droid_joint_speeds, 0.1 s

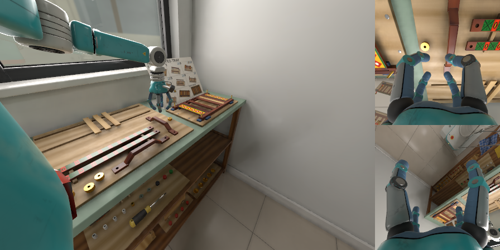R joints 92 30 -51 85 94 -113 -14, 445 -61 394, 0 0 -100, 0 100 0, 126, tips 0 -73 123, 72 0 123, 0 72 123, -72 0 123. L joints 43 69 -51 73 -99 77 -124, 470 524 86, -1 1 -100, -71 -71 0, 45, tips 0 29 123, 29 0 123, 0 -29 124, -29 0 124. Torso joints 535. Base. Head 42 32. Camera 144 60 331, 63 57 -53, 67 -74 0

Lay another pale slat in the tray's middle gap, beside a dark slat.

[0.00, -0.01, -0.01, -0.03, -0.01, 0.00, -0.02, 0.00, 0.000, 0.000, 0.000, 0.000, 0.000, 0.000, 0.000, 0.000, 0.000, 0.000, 0.000, 0.000, -0.13, 0.16, 0.04, 0.08, 0.08, -0.06, -0.08, 0.63, 0.000, 0.000, 0.000, 0.000, 0.000, 0.000, 0.000, 0.000, 0.000, 0.000, 0.000, 0.000, 0.000, 0.000, 0.000, 0.00, 0.00, 0.00]
